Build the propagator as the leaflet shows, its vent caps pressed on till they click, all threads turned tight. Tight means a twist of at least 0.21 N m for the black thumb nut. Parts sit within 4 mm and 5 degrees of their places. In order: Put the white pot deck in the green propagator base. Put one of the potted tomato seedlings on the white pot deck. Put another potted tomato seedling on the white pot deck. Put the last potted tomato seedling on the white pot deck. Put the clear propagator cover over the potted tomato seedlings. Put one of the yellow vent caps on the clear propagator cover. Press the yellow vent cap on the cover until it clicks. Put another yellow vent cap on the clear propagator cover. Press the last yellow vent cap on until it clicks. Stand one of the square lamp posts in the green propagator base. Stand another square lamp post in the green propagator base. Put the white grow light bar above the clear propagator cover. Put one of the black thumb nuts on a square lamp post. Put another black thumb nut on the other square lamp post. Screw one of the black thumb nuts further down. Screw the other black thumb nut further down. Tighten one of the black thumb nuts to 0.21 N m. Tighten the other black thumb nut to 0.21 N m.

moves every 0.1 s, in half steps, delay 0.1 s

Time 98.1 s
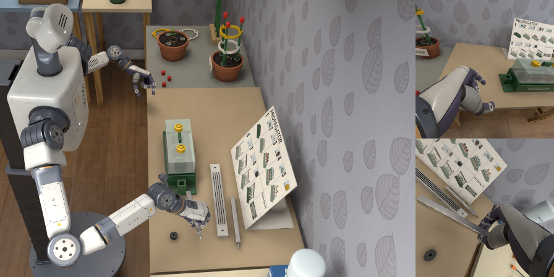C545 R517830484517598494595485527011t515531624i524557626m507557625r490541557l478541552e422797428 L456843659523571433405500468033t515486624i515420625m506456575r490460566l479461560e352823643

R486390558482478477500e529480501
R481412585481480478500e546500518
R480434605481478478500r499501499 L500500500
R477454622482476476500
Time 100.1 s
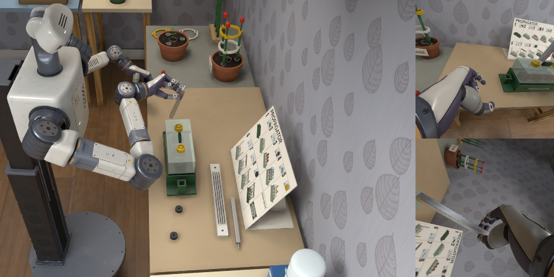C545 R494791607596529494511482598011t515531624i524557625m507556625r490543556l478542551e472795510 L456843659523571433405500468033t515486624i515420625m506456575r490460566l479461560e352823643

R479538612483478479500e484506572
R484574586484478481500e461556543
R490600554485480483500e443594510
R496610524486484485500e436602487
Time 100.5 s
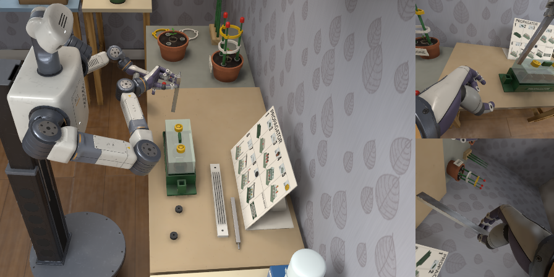C545 R490803626599514506495493600011t515531624i524557625m507556625r490543556l478542551e465804520 L456843660523571433405500468033t515486624i515420625m506456575r490460566l479461560e352823643

R500598504489488487500e441584475
R500576496493490490500e452564474
R498552496496492495500e462546481
R501528497e478526491
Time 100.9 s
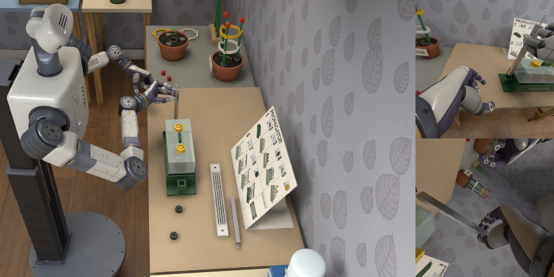C545 R490819627599507512488500599011t515531624i524557625m507556625r490543556l478542551e454818516 L456843659523571433405500468033t515486624i515420625m506456575r490460566l479461560e352823643

hold
R502502499499500498500
R500500500
hold
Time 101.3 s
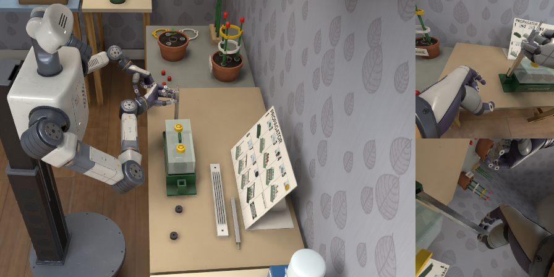C545 R490820627599507513487500599011t515531624i524557625m507556625r490543556l478542551e453819515 L456843659523571433405500468033t515486624i515420625m506456575r490460566l479461560e352823643

hold
R502502504497500499500
R504506505495498498500
R504510505
R501512502
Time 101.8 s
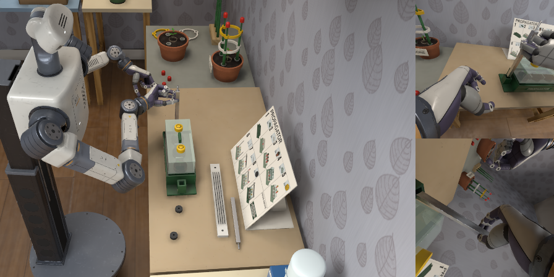C545 R491821628599506513486503599011t515531624i524557625m507556625r490543556l478542551e454818516 L456843659523571433405500468033t515486624i515420625m506456575r490460566l479461560e352823643

R498512501
R500510500
R500512500
R500512500
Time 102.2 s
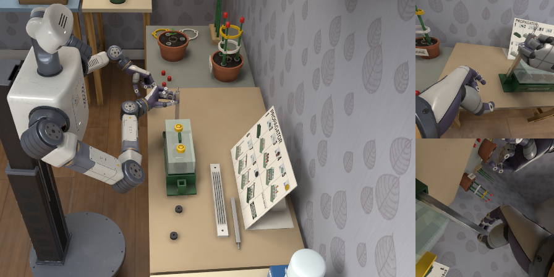C545 R491823628599506514486503599011t515531624i524557625m507556625r490543556l478542551e453819516 L456843659523571433405500468033t515486624i515420625m506456575r490460566l479461560e352823643

R500512500
R500512500e484514499
R500512500e479518499
R499512498e482516500
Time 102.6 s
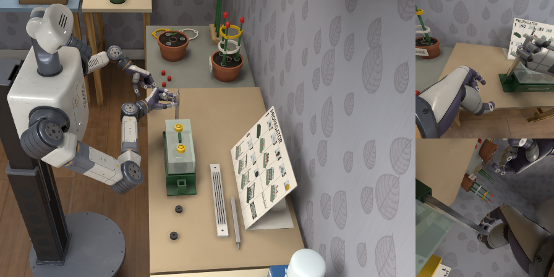C545 R491826628599506514486503599011t515531624i524557625m507556625r490543556l478542551e450822516 L456843659523571433405500468033t515486624i515420625m506456575r490460566l479461560e352823643

R500512500e488510499
R500512500
R500512500
R500512500
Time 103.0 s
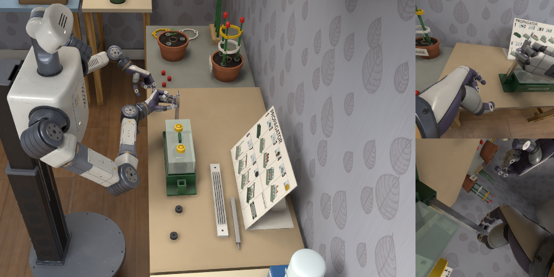C545 R490829628599506514486503599011t515531624i524557625m507556625r490543556l478542551e448823515 L456843659523571433405500468033t515486624i515420625m506456575r490460566l479461560e352823643

R500512500
R500510500t503521493i498491497
R500510500
R500512500
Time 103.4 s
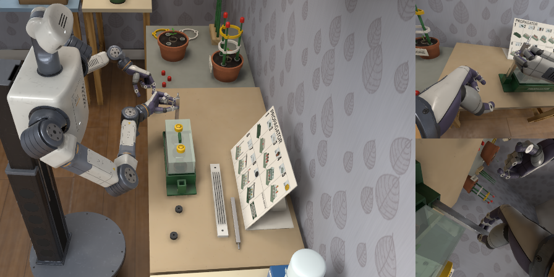C545 R491831628599506513486503599011t516531624i524557626m507556625r490543556l478542551e447824515 L456843659523571433405500468033t515486624i515420625m506456575r490460566l479461560e352823643

R500512500
R500512500
R500512500
hold
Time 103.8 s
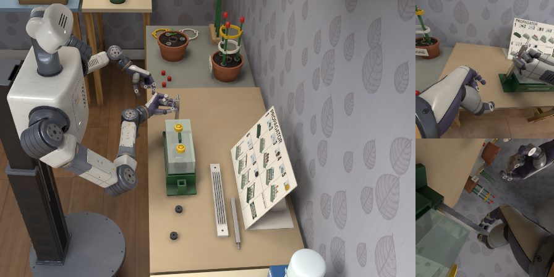C545 R490833628599506514486503599011t515531624i524557626m507556625r490543556l478542551e447825516 L456843659523571433405500468033t515486624i515420625m506456575r490460566l479461560e352823643

hold
R502500499
hold
hold
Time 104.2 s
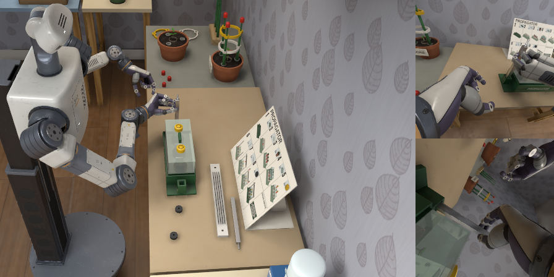C545 R490833628599506514486503599011t515531624i524557626m507556625r490543556l478542551e447825515 L456843659523571433405500468033t515486624i515420625m506456575r490460566l479461560e352823643

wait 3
Rt501511497i499495498m499495498
R500502500t501500500i500499500m500499500
Rt500498500i500502500m500502500
Rt500496500i500504500m500504500
Rt500491499i501514499m500514499r500499502l500499501
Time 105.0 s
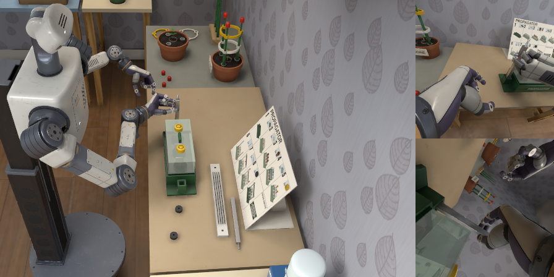C545 R490833628599506514486503599015t515528625i524558626m507558626r490543556l478542551e447825515 L456843659523571433405500468033t515486624i515420625m506456575r490460566l479461560e352823643

Rt500486499i500518499m500518499r500500504l501498505
Rt500492500i500513500m500513500r500499504l500499503
Rt500497500m499506500r500497504l501498505
Rt500501500r500498504l501499504
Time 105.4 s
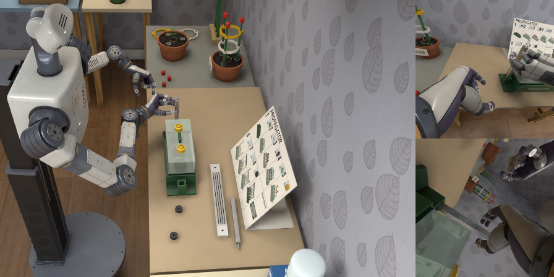C545 R490833628599506513486503599043t515517624i524575625m507575625r490542560l478540555e447825515 L456843659523571433405500468033t515486624i515420625m506456575r490460566l479461560e352823643

Rr500499505l501499504
R497500499t500501500
R493500499
R486500498r500500501
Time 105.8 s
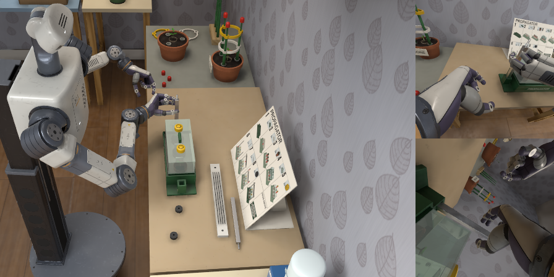C545 R490833628599506514486503599042t515518624i524575626m506575625r490540565l479539559e446825515 L456843659523571433405500468033t515486624i515420625m506456575r490460566l479461560e352823643

R479500497
R467496491
R451490481e466526485
R442476459504506505500e451538472
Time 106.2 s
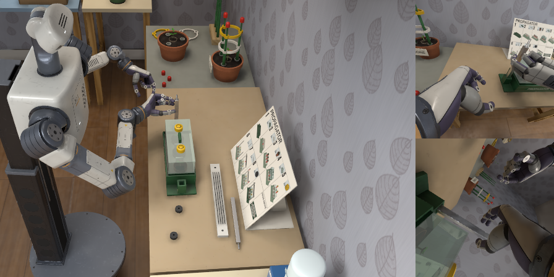C545 R485833626599506514486503599042t515519624i524575626m506575625r490540566l479539559e443828513 L456843659523571433405500468033t515486624i515420625m506456575r490460566l479461560e352823643

R443456432512514512500
R464452406518520518500
R497468388520524524500
R527488381521526525500e476514423
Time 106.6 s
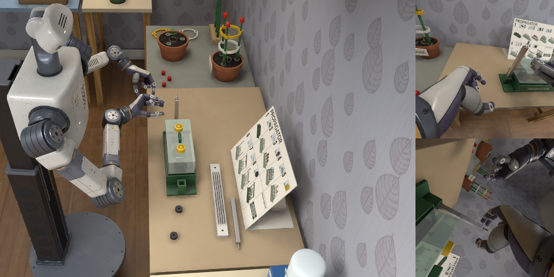C545 R475825611599515505496493600042t515519624i524575626m506575625r490540566l479539559e434834502 L456843659523571433405500468033t515486624i515420625m506456575r490460566l479461560e352823643

R544500379522526527500e482506420
R555508383524528526500e481502423
R558514385525530528500
R561514386525530528500
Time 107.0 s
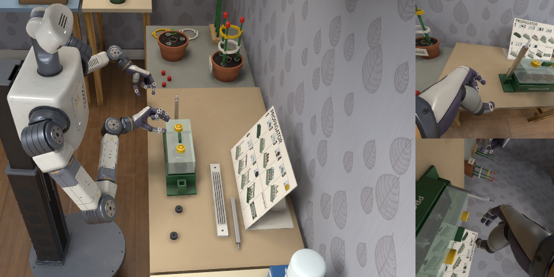C545 R484826585593535491518478596042t515519624i524575626m506575625r490540566l479539559e430835486 L456843659523571433405500468033t515486624i515420625m506456575r490460566l479461560e352823643

R561514386525530530500
R563514387526530532500e489488441
R564516389526530532500e495484444
R569514389526532532500e499482447
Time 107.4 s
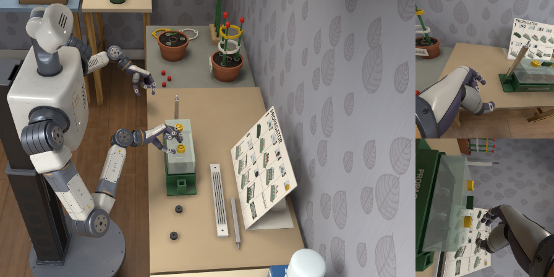C545 R497830561579558481543468584042t515519624i524575626m506575625r490540566l479539559e427833472 L456843659523571433405500468033t515486624i515420625m506456575r490460566l479461560e352823643

R570514391526532532500e502480454
R572514392526532532500e506478457
R575516393526532532500e510476462
R579516393526532532500e517474465
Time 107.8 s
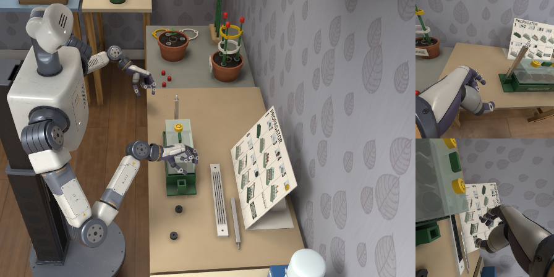C545 R511834539558578478568467565042t515519624i524575626m506575625r490540566l479539559e428828463 L456843659523571433405500468033t515486624i515420625m506456575r490460566l479461560e352823643

R581516392525530530500
R580520395525528530500
R581524397525528530500
R582536403525528528500
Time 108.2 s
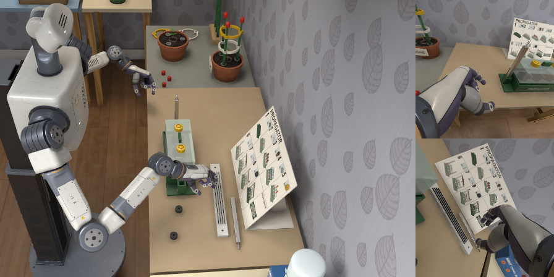C545 R528839516534593484587475543042t515519624i524575626m506575625r490540566l479539559e434822458 L456843659523571433405500468033t515486624i515420625m506456575r490460566l479461560e352823643

R583550414522528527500
R582568430521526525500
R579582447520524524500
R569588464518520520500
